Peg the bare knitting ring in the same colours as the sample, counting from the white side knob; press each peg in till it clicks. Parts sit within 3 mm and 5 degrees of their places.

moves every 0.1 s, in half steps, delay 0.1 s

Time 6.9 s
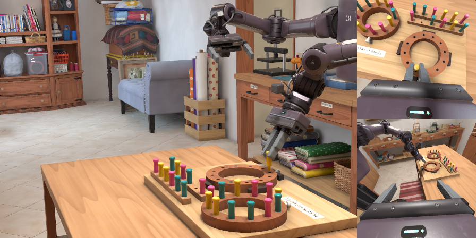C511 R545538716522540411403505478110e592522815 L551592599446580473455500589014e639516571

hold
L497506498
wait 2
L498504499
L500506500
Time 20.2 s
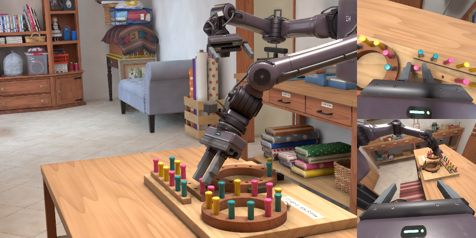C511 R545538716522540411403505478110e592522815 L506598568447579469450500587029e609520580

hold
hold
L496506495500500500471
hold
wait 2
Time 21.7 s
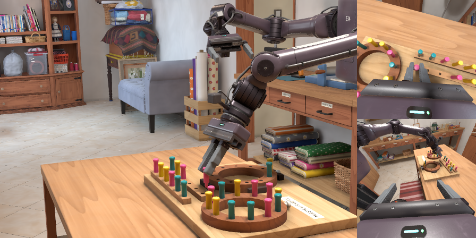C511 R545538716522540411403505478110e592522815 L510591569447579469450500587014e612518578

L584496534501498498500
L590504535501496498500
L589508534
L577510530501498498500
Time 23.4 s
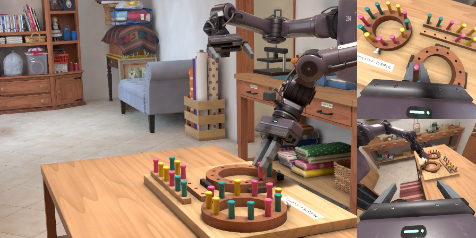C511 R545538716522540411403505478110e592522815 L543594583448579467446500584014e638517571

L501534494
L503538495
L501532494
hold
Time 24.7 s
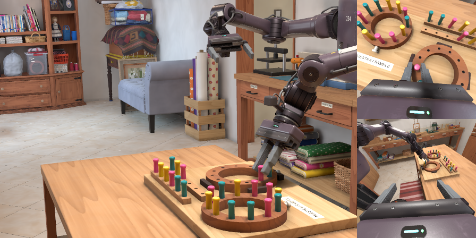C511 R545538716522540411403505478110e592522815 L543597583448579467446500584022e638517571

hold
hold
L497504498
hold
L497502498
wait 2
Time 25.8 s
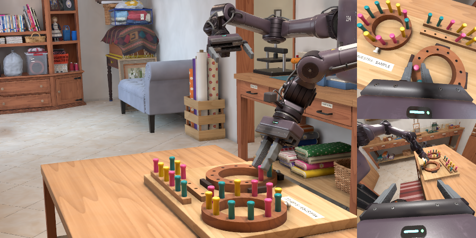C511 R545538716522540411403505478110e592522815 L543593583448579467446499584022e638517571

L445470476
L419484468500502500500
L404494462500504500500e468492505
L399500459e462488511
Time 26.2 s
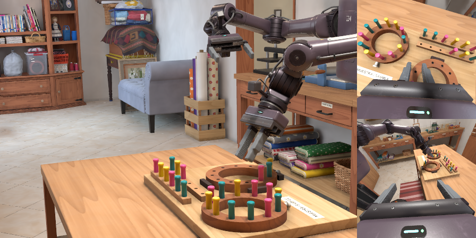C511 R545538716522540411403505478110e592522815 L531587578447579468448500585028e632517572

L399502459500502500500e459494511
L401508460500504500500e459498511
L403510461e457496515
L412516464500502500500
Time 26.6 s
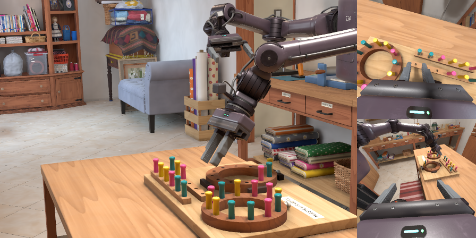C511 R545538716522540411403505478110e592522815 L509586569446579469450500587028e615516577

L425522469499502502500
L451528477
L471528486
L486518492
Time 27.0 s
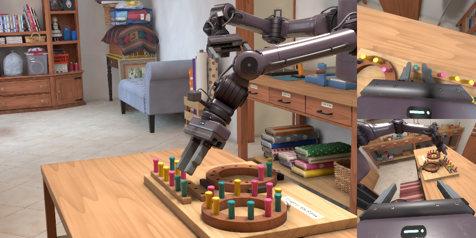C511 R545538716522540411403505478110e592522815 L496590564445578470451500587028e602518584

L494512494
hold
hold
L493506496
hold
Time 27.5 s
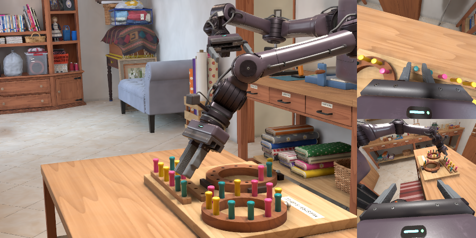C511 R545538716522540411403505478110e592522815 L495591564445578470451500587028e601519585

L493516496
L494534494
L494542494
L493534496
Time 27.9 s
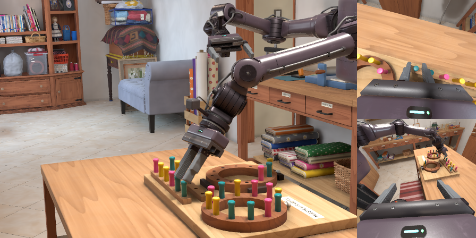C511 R545538716522540411403505478110e592522815 L495595564445578470451500587028e600520585

L493522496
L496512495
hold
hold
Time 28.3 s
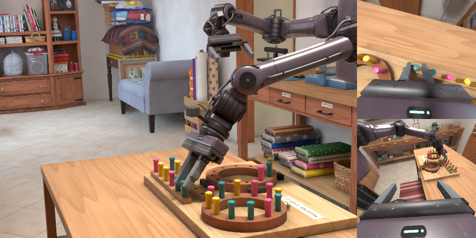C511 R545538716522540411403505478110e592522815 L495598564445578470451500587028e599521586

L493506496501502498472
hold
L494506494500500500500
hold
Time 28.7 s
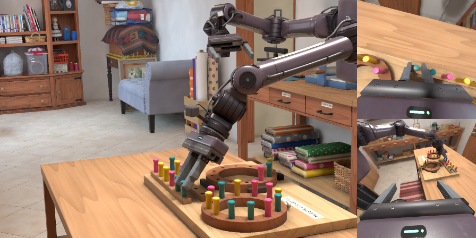C511 R545538716522540411403505478110e592522815 L495598564445578470452500588018e599521586

L496506495
hold
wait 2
L493484496
L499464497
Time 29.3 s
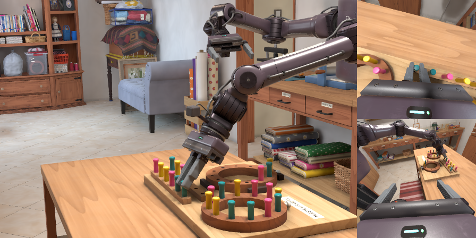C511 R545538716522540411403505478110e592522815 L495598564445578470451500587014e599521586

L524464507
L551474520501498498500
L572484527
L587496533500498500500
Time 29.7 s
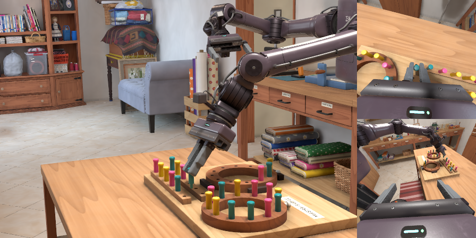C511 R545538716522540411403505478110e592522815 L501590567445578469451500587014e606518581

L594504537500498500500
L591506538501496498500
L580510534
L568514527
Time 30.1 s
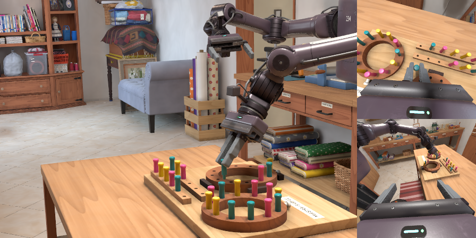C511 R545538716522540411403505478110e592522815 L522589575446578468449500586014e624517574

L547518518
L527518509
L510514503500498500500
hold
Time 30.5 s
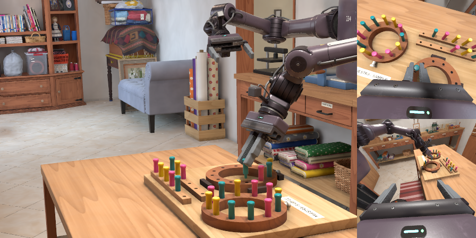C511 R545538716522540411403505478110e592522815 L534591580446578468449500586014e632517572

L497506498501500498500
hold
L496504495
L496506495
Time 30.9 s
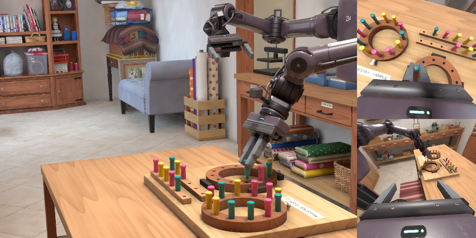C511 R545538716522540411403505478110e592522815 L534591580447578468448500586014e632517572

L495510497
L495516497
L495518497
L498518496
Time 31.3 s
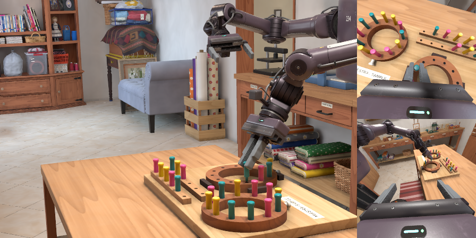C511 R545538716522540411403505478110e592522815 L534593580447578468448500586014e632517572

L498524495
L501532494
L504536493
L504538493
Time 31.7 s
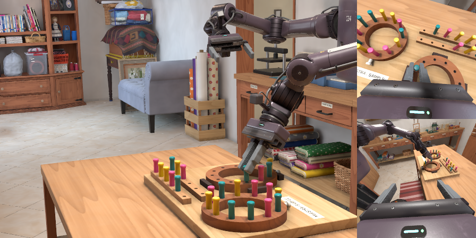C511 R546538716522540411403505478110e592522815 L534595580445577468448499585014e631517572

L504538493
hold
hold
L505536491
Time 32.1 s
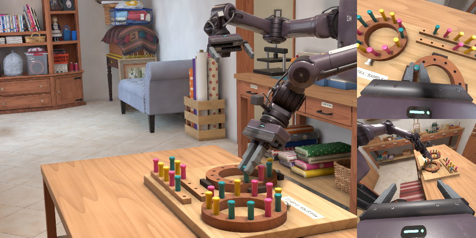C511 R546538716522540411403505478110e591522815 L534596580445577468448499586014e632518572

L502526492
L500516496
L499508497500500496510
L499504497500500496508
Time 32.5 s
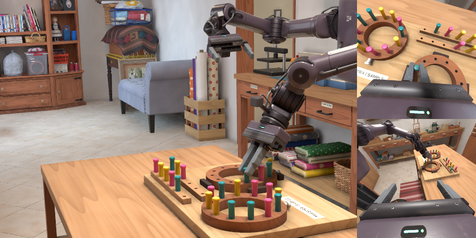C511 R545538716522540411403505478110e591522815 L534596580446577468448499586014e631518572

hold
hold
hold
hold
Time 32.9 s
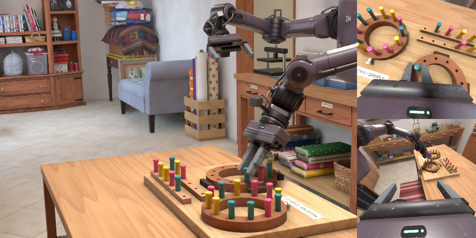C511 R545538716522540411403505478110e592522815 L534596580447578468448500586022e631518572

hold
L495506497
hold
hold
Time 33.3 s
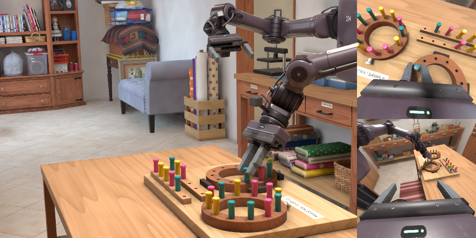C511 R545538716522540411403505478110e592522815 L534596580447578468448500586022e631518572

hold
L498484496
L493464496500500500506
L477456496
L457462491500502500500
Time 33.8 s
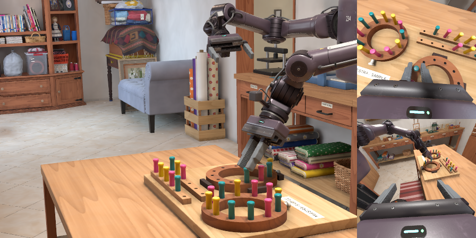C511 R545538716522540411403505478110e592522815 L534592580447578468448500586022e632517572

L431474488500504500500e485486503
L413488487501506498500
L404496487500508500500
L407506486500506500500
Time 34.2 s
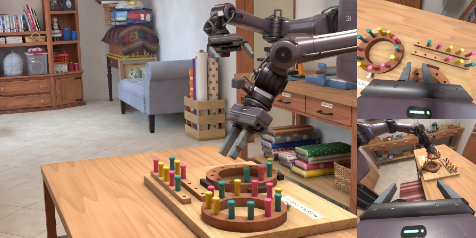C511 R545538716522540411403505478110e592522815 L521584578446578469451500587028e622515574

L408508484500506500500
L409512485500506500500
L420522487502506501500
L435532489
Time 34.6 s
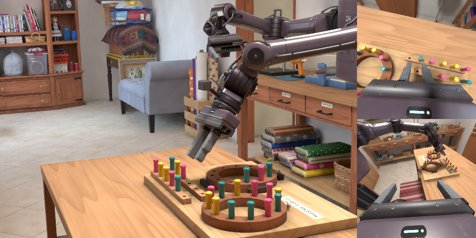C511 R545538716522540411403505478110e592522815 L501585576444578472455500589028e606516581

L458532490499502502500
L478530494
L491520495
hold
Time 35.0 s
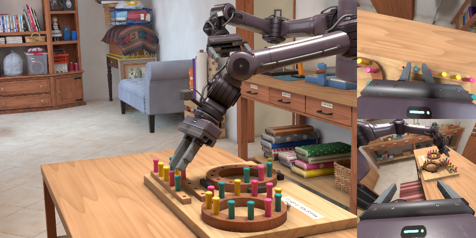C511 R545538716522540411403505478110e592522815 L492591575443578473457500590028e599519586

hold
hold
L493508496501500498500
hold
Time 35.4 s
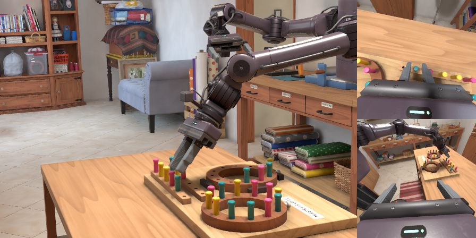C511 R545538716522540411403505478110e592522815 L492591575443578473457500590028e599520586

L493516496e529488477
L493532496e524494482
L493540496e524498482
L495536497
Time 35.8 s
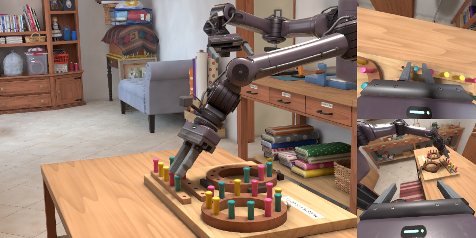C511 R545538716522540411403505478110e592522815 L492595575443578473457500590028e598520587

L494522494
hold
hold
L495506497500500500472
hold
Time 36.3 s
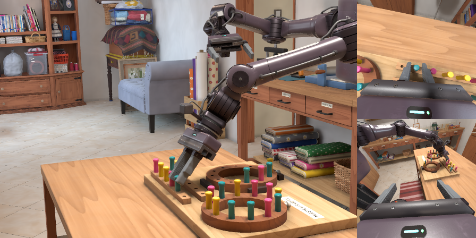C511 R545538716522540411403505478110e592522815 L492598574443578473457500590028e597521588

hold
hold
hold
hold
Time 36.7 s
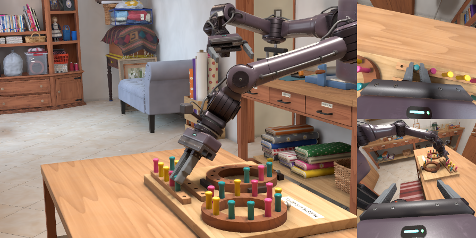C511 R545538716522540411403505478110e592522815 L492598575443578473457500590014e597522588

hold
hold
L493484496
L498464496
L518462501
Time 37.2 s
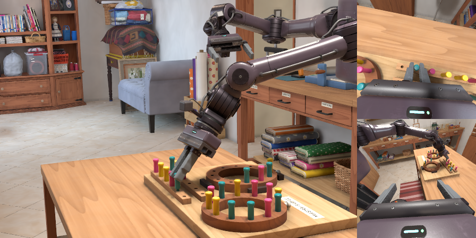C511 R545538716522540411403505478110e592522815 L492595575443578473457500590014e597521587

L542474508501498498500
L560486511500496500500
L573496514500496500500
L578502517
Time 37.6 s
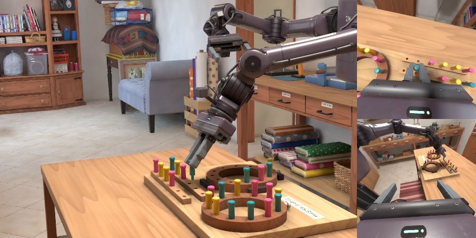C511 R545538716522540411403505478110e592522815 L503589577444578472455500589014e606518581

L578506517501496498500
L568510513
L556514511501498498500
L537518507501498498500
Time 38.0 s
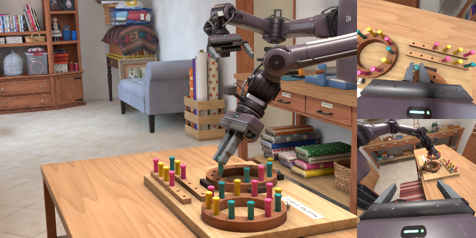C511 R545538716522540411403505478110e592522815 L520589581444578471453500588014e620517575

L521518503
L507514499
hold
hold
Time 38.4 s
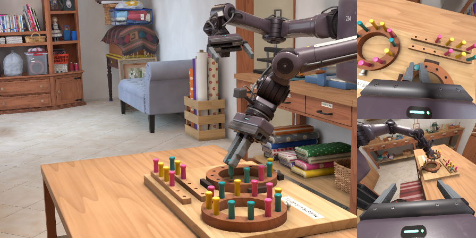C511 R545538716522540411403505478110e592522815 L525591582445578470453500588014e624517573

hold
L495510497
L495516497
L496518495
L496518495
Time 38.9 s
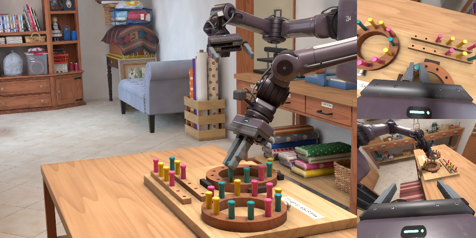C511 R545538716522540411403505478110e592522815 L524593582445578470453500588014e624518573

L498526495
L501536494
L502538492
L502538492
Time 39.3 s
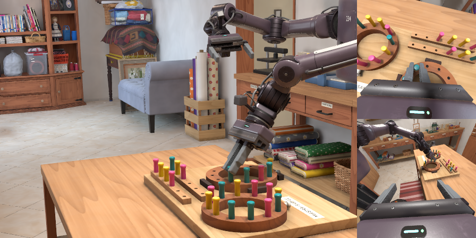C511 R546538716522540411403505478110e592522815 L524596582444577470453499588014e624518574

L502534492
hold
L502534492501500494500
hold
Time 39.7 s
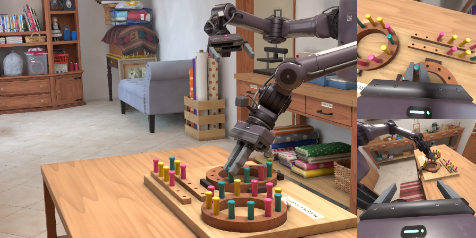C511 R546538716522540411403505478110e591522815 L525596582443576470453499588014e624519574

hold
L498520495
L498510496501500494510
L497506498500500496508
hold
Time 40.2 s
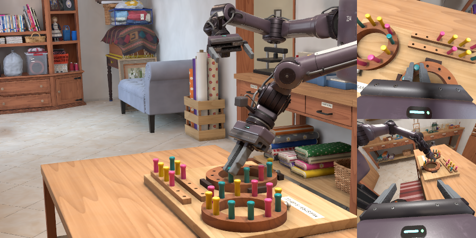C511 R545538716522540411403505478110e591522815 L525596582444577470453499588014e624519574

hold
hold
hold
hold
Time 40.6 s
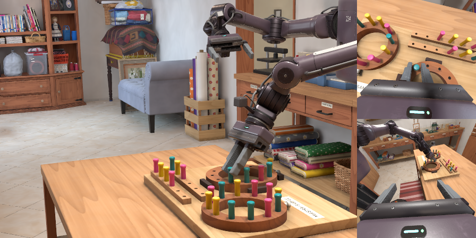C511 R545538716522540411403505478110e592522815 L525596582445578470453500588022e624519574

hold
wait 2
L498484496
L495462497501500498506
L485448506501502498500
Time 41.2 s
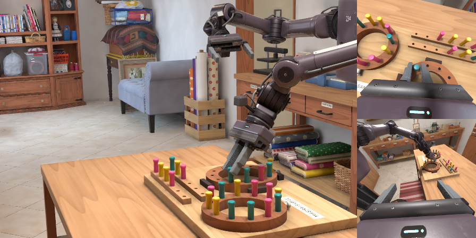C511 R545538716522540411403505478110e592522815 L525595582445578470453500588022e624518573

L471446518500506500500e515478494
L449458538500510500500
L430472555501514498500
L422488561501518498500
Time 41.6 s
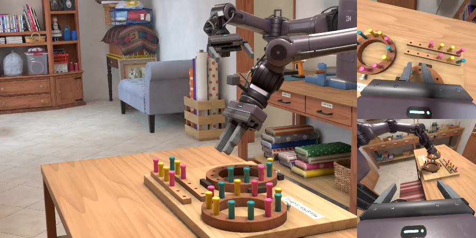C511 R545538716522540411403505478110e592522815 L519583587443578473456500590028e620515575

L419500562500518500500
L422514561500516500500
L424522561500516500500
L437536550500514500500
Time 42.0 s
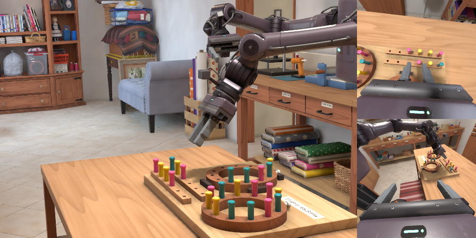C511 R545538716522540411403505478110e592522815 L502582601441578480468500595028e604515582

L454546536500510500500
L474544517500506500500
L486536504
L495522497
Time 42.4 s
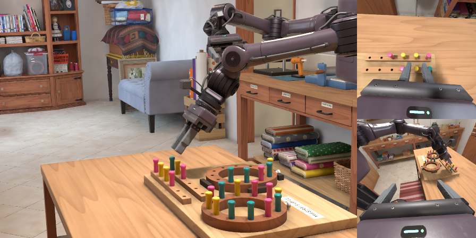C511 R545538716522540411403505478110e592522815 L493589610440578485476500597028e595518589

hold
L495504497
hold
L495508497
